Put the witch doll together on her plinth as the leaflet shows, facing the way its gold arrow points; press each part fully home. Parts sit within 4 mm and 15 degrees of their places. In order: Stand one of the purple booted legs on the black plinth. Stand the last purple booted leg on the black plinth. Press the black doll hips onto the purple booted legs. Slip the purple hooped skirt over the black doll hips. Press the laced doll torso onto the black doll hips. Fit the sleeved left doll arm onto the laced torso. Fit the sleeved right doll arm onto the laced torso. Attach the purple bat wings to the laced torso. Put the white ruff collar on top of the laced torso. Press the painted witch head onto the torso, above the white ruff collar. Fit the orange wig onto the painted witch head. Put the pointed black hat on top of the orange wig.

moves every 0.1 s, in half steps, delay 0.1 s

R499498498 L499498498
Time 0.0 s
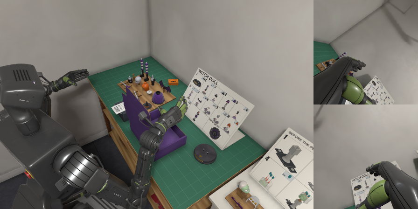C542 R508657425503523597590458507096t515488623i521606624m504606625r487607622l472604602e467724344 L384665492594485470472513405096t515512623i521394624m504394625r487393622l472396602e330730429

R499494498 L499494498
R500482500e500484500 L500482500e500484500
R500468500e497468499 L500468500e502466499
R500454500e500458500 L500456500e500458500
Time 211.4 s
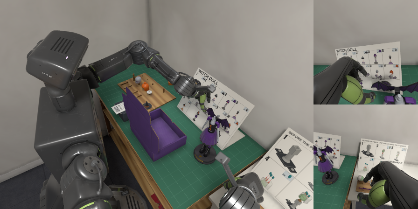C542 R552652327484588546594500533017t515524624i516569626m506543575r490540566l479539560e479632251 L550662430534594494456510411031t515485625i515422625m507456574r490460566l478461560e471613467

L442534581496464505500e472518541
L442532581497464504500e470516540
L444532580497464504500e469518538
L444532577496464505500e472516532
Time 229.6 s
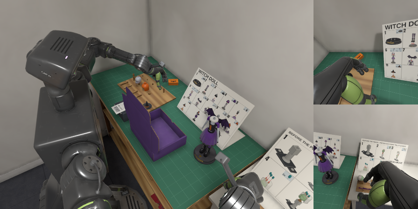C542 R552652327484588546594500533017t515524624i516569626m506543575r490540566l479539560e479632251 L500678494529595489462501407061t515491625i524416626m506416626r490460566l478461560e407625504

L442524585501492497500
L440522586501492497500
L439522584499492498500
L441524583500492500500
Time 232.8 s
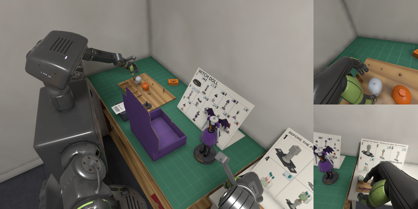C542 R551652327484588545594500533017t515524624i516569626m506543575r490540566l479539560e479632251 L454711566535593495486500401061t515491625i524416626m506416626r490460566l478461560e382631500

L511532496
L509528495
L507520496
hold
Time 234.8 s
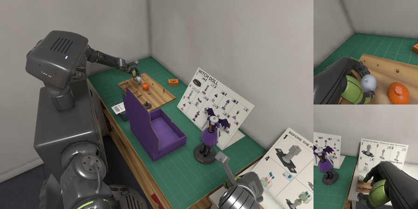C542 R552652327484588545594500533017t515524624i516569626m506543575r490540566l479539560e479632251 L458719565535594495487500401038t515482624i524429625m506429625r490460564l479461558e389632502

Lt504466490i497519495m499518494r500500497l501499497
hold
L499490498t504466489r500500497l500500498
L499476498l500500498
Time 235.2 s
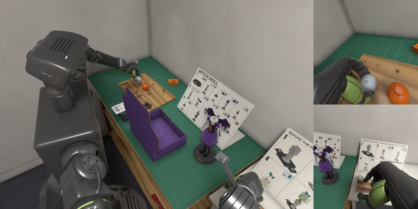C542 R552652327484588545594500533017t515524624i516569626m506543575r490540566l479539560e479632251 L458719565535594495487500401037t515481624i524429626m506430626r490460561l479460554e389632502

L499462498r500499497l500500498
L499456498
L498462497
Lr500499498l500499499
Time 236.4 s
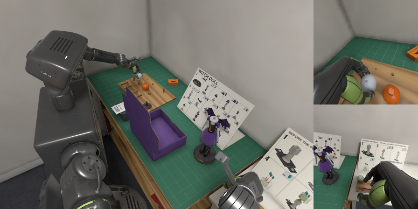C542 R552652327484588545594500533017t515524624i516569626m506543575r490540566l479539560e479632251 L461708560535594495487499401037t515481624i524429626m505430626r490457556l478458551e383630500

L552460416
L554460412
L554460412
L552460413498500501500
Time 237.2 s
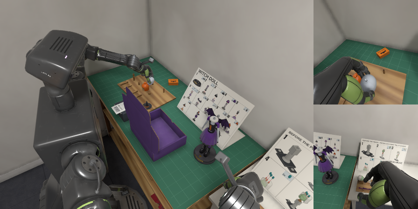C542 R552652327484588545594500533017t515524624i516569626m506543575r490540566l479539560e479632251 L484691523534594494488498401037t515481624i524429626m505430626r490457556l478458551e388629502

L552462413498502501500e561488507
L553460415e569486505
L551460414e573480503
L552460413497500499500
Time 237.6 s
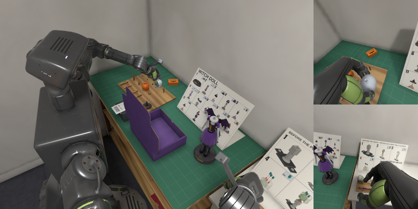C542 R552652327484588545594500533017t515524624i516569626m506543575r490540566l479539560e479632251 L496683504534594493487498401037t515481624i524429626m505430626r490457556l478458551e402626504

L552460413
L552460413
L551460414t505466489i497520494m500518493
L553460415498500501500e593474473
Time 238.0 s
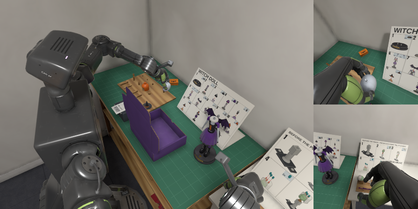C542 R552652327484588545594500533017t515524624i516569626m506543575r490540566l479539560e479632251 L508674485534594492487497401037t515481624i524429626m505430626r490457556l478458551e420622502

Re501504502 L552460416e591470465
L551460414e586472461
L551462414497502499500e584476453
L552458416e582474445
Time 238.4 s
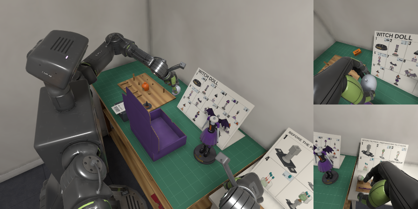C542 R552652327484588545594500533017t515524624i516569626m506543575r490540566l479539560e479632251 L520666465534594492487496401037t516481624i524429626m506430626r490457556l478458551e440616495

L550460417e577476441
L552460416e574478436
L552460416e572480428
L550460417498500501500e565480424
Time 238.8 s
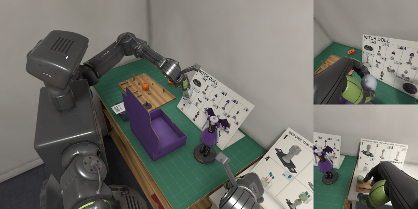C542 R552652327484588546594500533017t515524624i516569626m506543575r490540566l479539560e479632251 L532658447534594491487495401037t516481624i524429626m506430626r490457556l478458551e457610482

L550460417e559482421
L550458417t502466489m500517493e553482415
L550460417e549484408
L550460417499500498500e543486405
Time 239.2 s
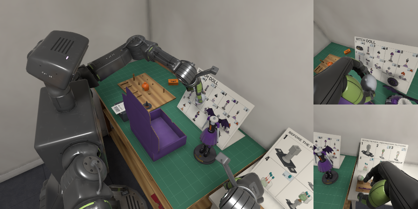C542 R552653327484588545594500533017t515524624i516569626m506543575r490540566l479539560e479632251 L544649428533594490487494401037t516481624i524429626m506430625r490457556l478458551e471606465

L547468421e538490403
L541488429497502499500e530502414
L531508448e523512434
L513530479e514522472
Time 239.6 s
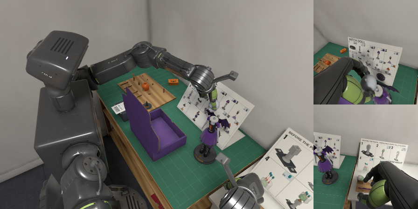C542 R552652326484588546594500533017t515524624i516569626m506543575r490540566l479539560e479632251 L555645411532594489486493401037t515481624i524429626m506430625r490457556l478458551e479604445

L501534497e508520493
L496520505
hold
hold
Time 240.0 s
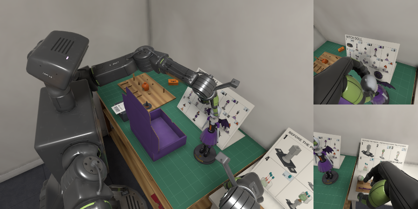C542 R552652327484588545594500533017t515524624i516569626m506543575r490540566l479539560e479632251 L556650409533594489486493401037t515481624i524429626m506430625r490457556l478458551e481607442

hold
hold
hold
L496498505
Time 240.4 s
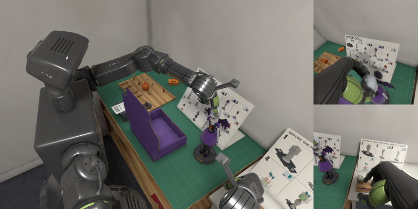C542 R552652326484588546594500533017t515524624i516569626m506543575r490540566l479539560e479632251 L556650409533594489486493401037t515481624i524429626m506430625r490457556l478458551e481608442

L494498506
hold
hold
hold
L497498499499496498500
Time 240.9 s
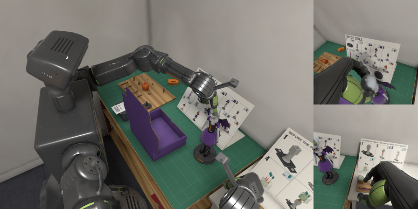C542 R552652327484588546594500533017t515524624i516569626m506543575r490540566l479539560e479632251 L556650410533594489486493401037t515481624i524429626m506430625r490457556l478458551e480608442

L498500501499494498500
L498504501499494498500
L498506501
L498508501
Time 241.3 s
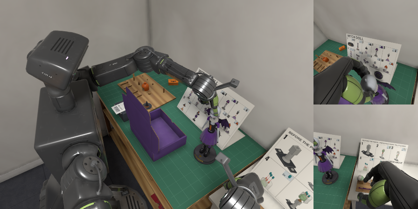C542 R552652327484588546594500533017t515524624i516569626m506543575r490540566l479539560e479632251 L556651409534593489489493401037t515481624i524429626m506430625r490457556l478458551e481608441

L497510502
hold
L497500502
hold
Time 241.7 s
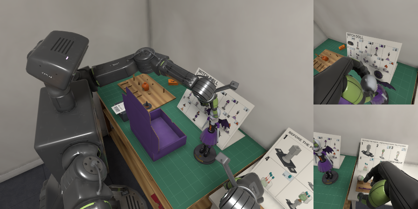C542 R552652327484588546594500533017t515524624i516569626m506543575r490540566l479539560e479632251 L556653409534593489490493401037t515481624i524429626m506430625r490457556l478458551e481609441

hold
L497502502
L497506502
L497510502
L498510501
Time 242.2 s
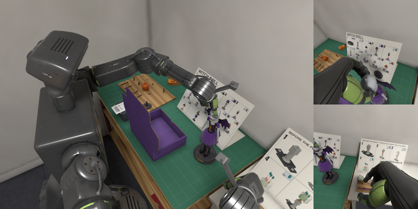C542 R552652327484588546594500533017t515524624i516569626m506543575r490540566l479539560e479632251 L556653409535593490490493401037t515481624i524429625m506430625r490457556l478458551e481610442

L498510501
hold
hold
L497512499499484503500
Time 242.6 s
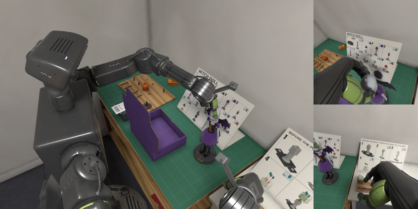C542 R552652327484588546594500533017t515524624i516569626m506543575r490540566l479539560e479632251 L556654409535593490490493401037t515482624i524429625m506430625r490457556l478458551e481610442

L498516497499470503500
L497516495498468501500
L498516497498470501500
L498516497499476503500
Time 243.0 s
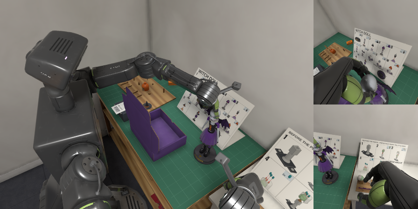C542 R552652326485588546594500533017t515524624i516569626m506543575r490540566l479539560e479632251 L556655409536593496510492401037t515482624i524429625m506431625r490457556l478458551e483611436

L497516499499484503500
L499518498498490501500
L499518498499498503500
L498520501501508502500i498518495
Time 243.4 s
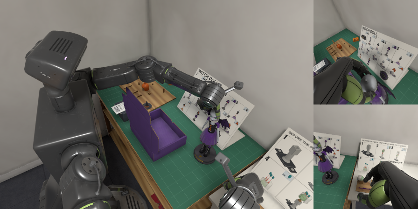C542 R552652327485588546594500533017t515524624i516569626m506543575r490540566l479539560e479632251 L556655409537593500521492403037t516482624i524430625m506431625r490457556l478458551e484613430

L498520501500514500500
L500520500499520503500e497500520
L501522502499528503500e497496527
L501522502499534503500e495502537
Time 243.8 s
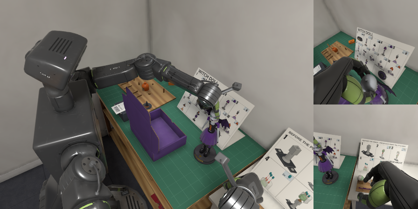C542 R551652327485588546594499533017t515524624i516569626m506543575r490540566l479539560e479632251 L556655409536593496509493401037t517482624i525430625m506431624r490457556l478458551e483612434

L501516502498536501500e495504540
L500518500498536501500
L500518500499536503500
L500518500499536503500
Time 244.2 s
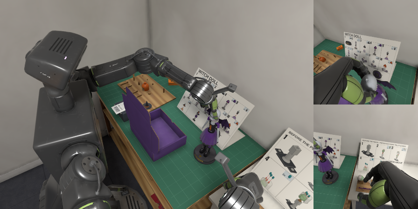C542 R551652327484588546594500533017t515524624i516569626m506543575r490540566l479539560e479632251 L556656410535593488484493402037t518482624i525430625m506432624r490457556l478458551e481611443

L500518500499532503500
L500518500499526503500
L499518498499520503500
hold
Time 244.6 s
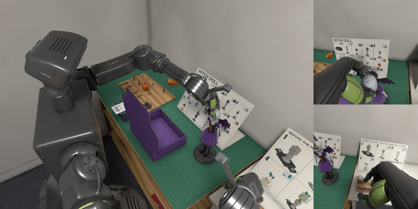C542 R551652327485588546594500533017t515524624i516569626m506543575r490540566l479539560e479632251 L557656410531593481464493407037t518482624i525430625m506432624r490457556l478458551e479611450

hold
L498518497499496503500
L498518497499488503500
L498518497499482503500
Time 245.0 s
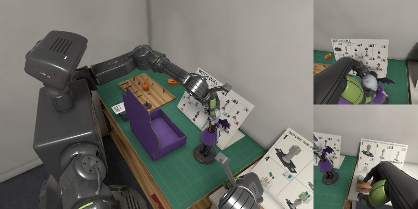C542 R551652327484588546594500533017t515524624i516569626m506543575r490540566l479539560e479632251 L557656410531593481465493407037t517482624i525430625m506431624r490457556l478458551e479611450

L498520497499476503500
L498520497499468503500e513506458
L497520495499466503500
L498520497501472502500
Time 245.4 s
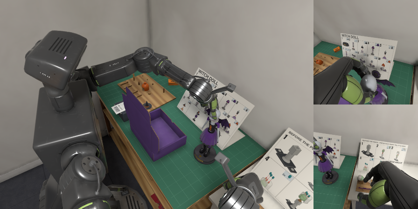C542 R551652326485588546594500533017t515524624i516569626m506543575r490540566l479539560e479632251 L557656409534593487484492402037t514482624i525430625m506431624r490457556l478458551e481611445

L498520497501478502500
L499520498499488503500
hold
hold
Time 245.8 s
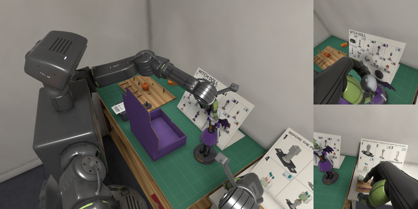C542 R551652326485588546594500533017t515524624i516569626m506543575r490540566l479539560e479632251 L556656409536593492497492400037t514482624i525430625m506431624r490457556l478458551e482611439

L498508501499508503500t503473493i497513497m499512496
L497498502501514502500t501491499i499504499m500504499
L497496502t499501500i500499500m500499500
L494494501500504500500t499503500i501497500m501497500
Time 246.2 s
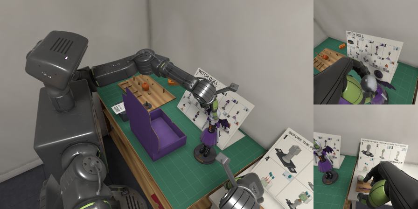C542 R552652327484588546594500533017t515524624i516569626m506543575r490540566l479539560e479632251 L557656410534593490491493401039t515483624i525429625m506430625r490457556l478458551e482611441

L488474502t500504500i501495500m500496500
L482452505t500509500i499488500m500488500r500502504l500501504
L481444506t501505500i499491500l500501503
L482452505i498495500m500493500r500502507l501502505
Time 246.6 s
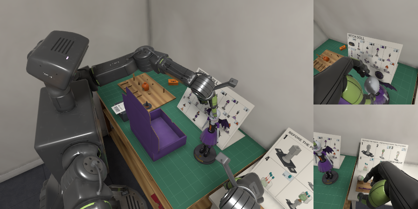C542 R552652327484588546594500533017t515524624i516569626m506543575r490540566l479539560e479632251 L554649410535593489490492401055t514490624i525420625m506421625r490458558l478459553e480608443

L489470504t501499500i499499500r500500504l500500503e495480496
Lr500500504l500499503
Lt500499500l500500502
Lr500500502
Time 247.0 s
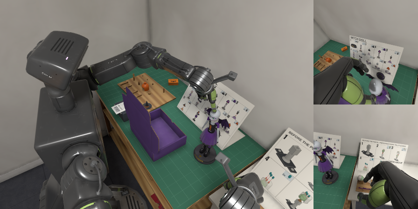C542 R552652327484588546594500533017t515524624i516569626m506543575r490540566l479539560e479632251 L553644410534593489490492401058t515490624i524417625m506417625r490459564l478459557e479604443

hold
Lt500502501i499496501m500505499r500500501l501500501
Lt500509501i497489501m499521490
Lt500516500i494482500m499534471l501500501
Lt500518498i493483497m500531457r500501501l500501501
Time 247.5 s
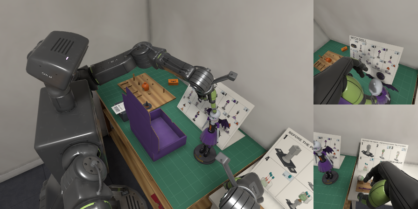C542 R552652327484588546594500533017t515524624i516569626m506543575r490540566l479539560e479632251 L553644410534593489490492401060t515496625i522409627m505432618r490459565l479460559e479604443

Lt500513498i494489497
hold
Lm500502493
Lm500500495
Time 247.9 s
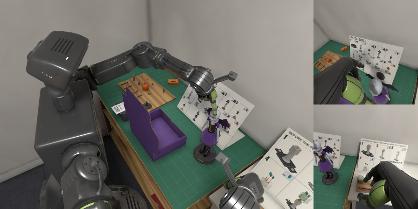C542 R552652327484588546594500533017t515524624i516569626m506543575r490540566l479539560e479632251 L553644410534593489490492401071t515512623i515394623m506456579r490460566l478461560e479604443

Lm500500496
hold
hold
L484506525t500495501i500510502
L468516550500502500500t500489501i500518502
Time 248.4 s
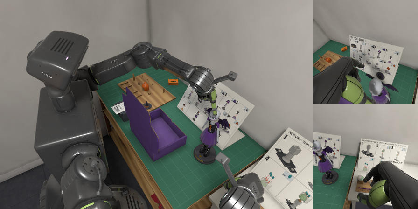C542 R552652327484588546594500533017t515524624i516569626m506543575r490540566l479539560e479632251 L553644410534593489490492401072t515512623i515394623m506457575r490460566l478461560e479604443

L455524571t500487501i500516501
L447528582500502500500t500488500i500512500
L445530586502504499500t500488500i500512500e456510589
L446530583503504501500t500488500i500512500e450508583
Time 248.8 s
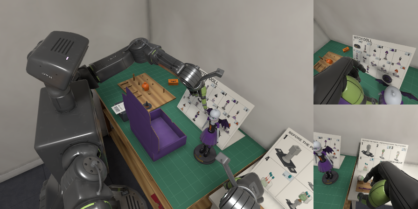C542 R552652327484588546594500533017t515524624i516569626m506543575r490540566l479539560e479632251 L544649424534593489488493401048t515498624i515413625m506457575r490460566l478461560e473607460

L446528583501504502500t500488500i500512500e447514578
L447530582501504502500t500489500i500505500e443518573
L447530585t500491500i500505500e436518570
L447530585502502499500t500499500i500505500e431520566
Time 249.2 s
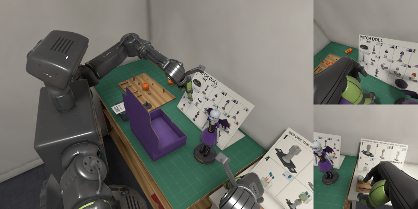C542 R552652327484588546594500533017t515524624i516569626m506543575r490540566l479539560e479632251 L533656443534593489485494401027t515483624i515427625m506457574r490460566l478461560e461609479

L446530588502504499500t501490498i502517497m500500498r500500498l501500498e427524562
L447532585t500497499i500504499m500499500r500500499l501500500e420522558
L447532585501504502500t501485497i501511497m500500498r500499498l501500499
L447530585503504501500t500502501i499492501m500500501r500500501l500500501
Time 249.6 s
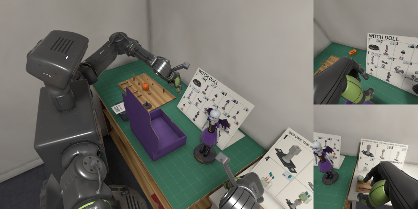C542 R552652327484588546594500533017t515524624i516569626m506543575r490540566l479539560e479632251 L522664461534593489483495402013t516475623i516438624m506457573r490460565l479461558e444614493

L447530585t499504501
L447530585502502499500i499491502
L447530585502504499500
L447530585502504499500e410518516
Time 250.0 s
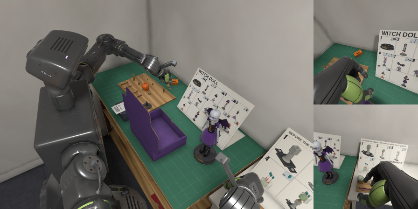C542 R552652327484588546594500533017t515524624i516569626m506543575r490540566l479539560e479632251 L510671480534593489480496402017t515476624i515431625m506457574r490460566l479461559e424620501

L447530585502504499500e409514510
L446528583
L446528583501502502500
L447528585503504501500
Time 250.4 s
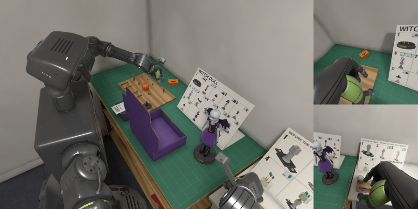C542 R552652327484588546594500533017t515524624i516569626m506543575r490540566l479539560e479633251 L499678499534593489478497403019t515477624i515430626m506457574r490460566l479461559e404625504

L447530585502504499500
L447532582502502499500
L447530582502502499500
L447530582502504499500
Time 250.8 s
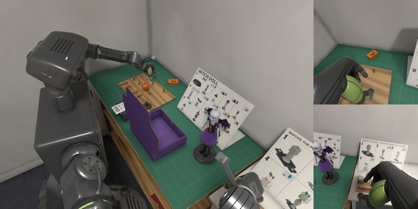C542 R552652327484588546594500533017t515524624i516569626m506543575r490540566l479539560e479633251 L487685517533594489475498403019t515477624i515430626m506457574r490460566l479461559e388629502

L446528583502504499500
L446528583
L447530582502502499500
L449532581502504499500
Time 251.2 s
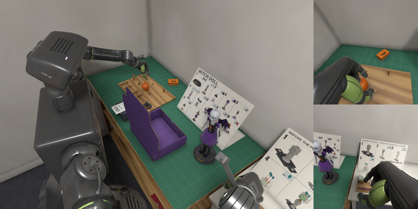C542 R552652327484588545594500533017t515524624i516569626m506543575r490540566l479539560e479633251 L476692536533594489472498404019t515477624i515430626m506457574r490460566l479461559e380630499

L458538572
L468546557503502501500
L487550530
L504546507
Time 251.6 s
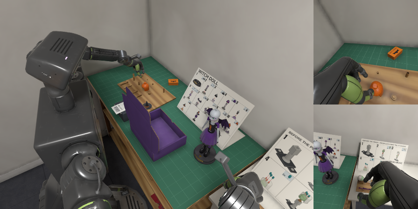C542 R551652327485588545594500533017t515524624i516569626m506543575r490540566l479539560e479633251 L466701552533594489470499405019t515477624i515430626m506457574r490460566l479461559e379630499

L505526497
L501506497
hold
hold
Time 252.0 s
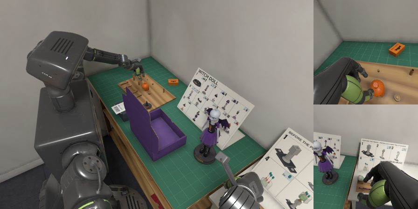C542 R552652327484588545594500533017t515524624i516569626m506543575r490540566l479539560e479633251 L467708553533594489470500405019t515477624i515430626m506457574r490460566l479461559e383631500

hold
hold
L501496497
L503496496
hold
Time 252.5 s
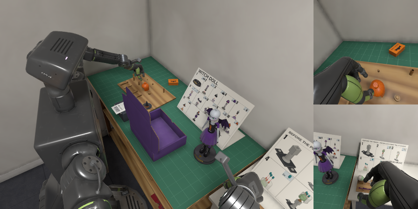C542 R552652327484588545594500533017t515524624i516569626m506543575r490540566l479539560e479633251 L467708553533594489470500405019t515477624i515430626m506457574r490460566l479461559e383631500

hold
hold
L503512496500494500500
L508524493500488500500
L509532492500488500500e528500509
